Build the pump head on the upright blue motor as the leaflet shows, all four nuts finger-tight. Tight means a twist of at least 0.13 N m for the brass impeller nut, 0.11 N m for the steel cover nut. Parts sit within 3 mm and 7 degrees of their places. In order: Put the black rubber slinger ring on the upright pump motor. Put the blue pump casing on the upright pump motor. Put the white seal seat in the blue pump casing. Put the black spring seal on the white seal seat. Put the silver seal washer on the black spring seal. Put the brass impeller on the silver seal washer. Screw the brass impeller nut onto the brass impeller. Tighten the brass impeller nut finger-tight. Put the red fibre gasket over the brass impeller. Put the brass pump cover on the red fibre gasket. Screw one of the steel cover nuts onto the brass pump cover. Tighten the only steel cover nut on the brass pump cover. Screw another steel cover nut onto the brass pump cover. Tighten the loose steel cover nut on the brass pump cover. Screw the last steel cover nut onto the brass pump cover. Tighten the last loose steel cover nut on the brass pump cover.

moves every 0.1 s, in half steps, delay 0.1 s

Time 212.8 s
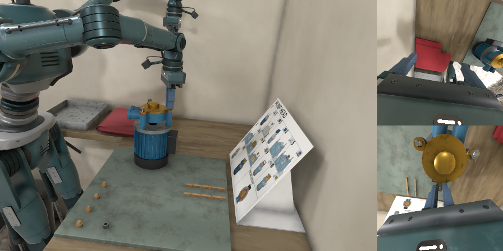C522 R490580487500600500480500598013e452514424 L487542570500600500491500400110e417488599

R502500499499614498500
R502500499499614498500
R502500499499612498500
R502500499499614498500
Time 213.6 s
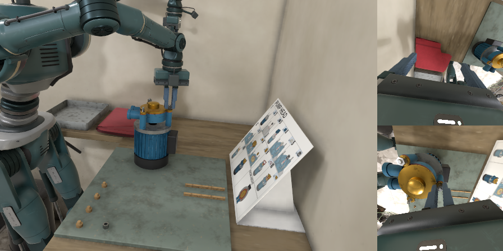C522 R490580487500600501599500515013e450507426 L487542570500600500491500400110e417488599

R502498499499534498500
hold
hold
R502498499500500500510
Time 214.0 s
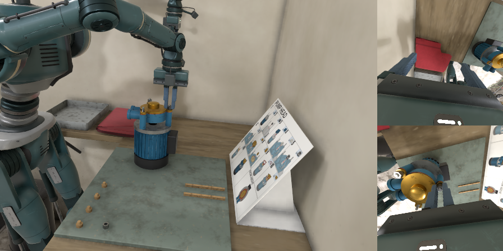C522 R490580487500600501600500492013e449504428 L487542570500600500491500400110e417488599

hold
hold
hold
R498502501497492500500
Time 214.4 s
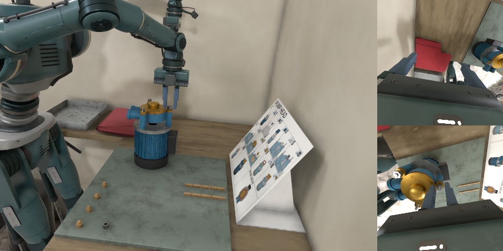C522 R491580487500600501600500492023e449504427 L487542570500600500491500400110e417488599

R498502501498454501500
R500500500500412500500
R502500499501392502500
R499500498500386500500
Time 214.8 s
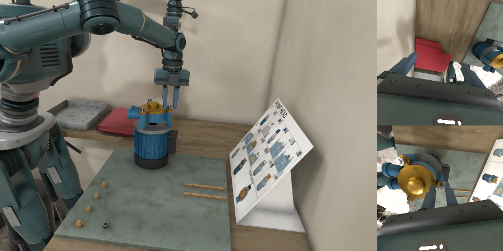C522 R490580487500600500594500533023e449506427 L487542570500600500491500400110e417488599

R500500500500388500500
R500500500500388500500
R501500502501388502500
R498502501500386503500
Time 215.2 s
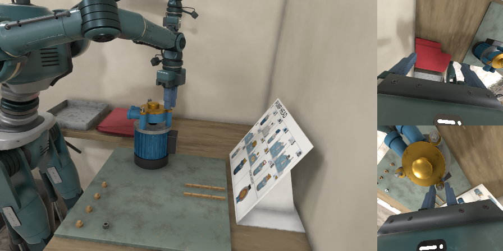C522 R490580487500600500540500591023e451510425 L487542570500600500491500400110e417488599

R500502500500386500500
R500500500500386500500
R500498500500386500500e502508496
R500500500501386502500
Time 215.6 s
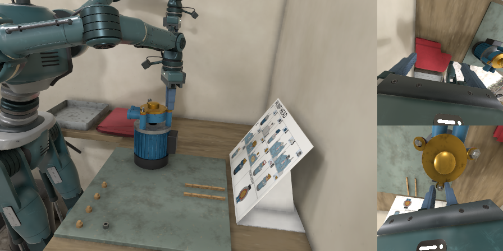C522 R490580487500600500460500592023e452514424 L487542570500600500491500400110e417488599

R498502501501388502500
R500502500500386500500
R500500500500386500500
R500500500498388501500
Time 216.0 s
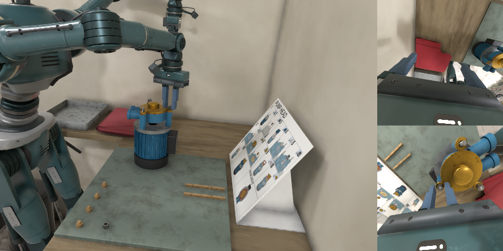C522 R490580487500600500406500534023e452516423 L487542570500600500491500400110e417488599

R500500500498386501500
R500500500501386502500
R500500500501388502500
R500500500501386502500e500506497
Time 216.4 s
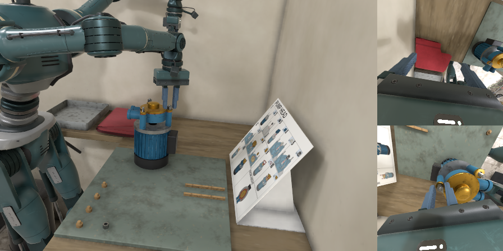C522 R490580487500600500411500454023e453519422 L487542570500600500491500400110e417488599

R500500500500386500500
R500500500500386500500
R498500501500386500500
R500500500500388503500
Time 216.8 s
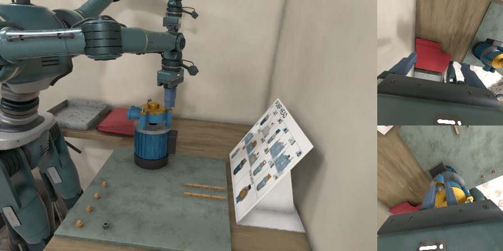C522 R490580487500600500473500404023e453521422 L487542570500600500491500400110e417488599

R500500500498398501500
R500500500500414500486
R500500500500448500500
R500500500500480500500
